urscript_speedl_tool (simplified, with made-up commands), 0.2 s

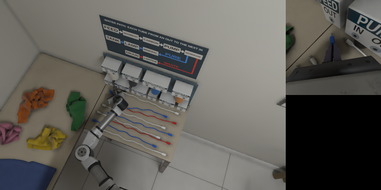R -222 1492 664, -37 70 61, 85 0 52, 4. Base. Camera 1535, -1 91 40, 100 1 0

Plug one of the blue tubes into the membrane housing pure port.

speedl(in_tool([0.020, 0.042, -0.216, -0.28, 0.01, 0.27]), a=5)
rq_move(255)
set_base([0.000, 0.000, 0.00])
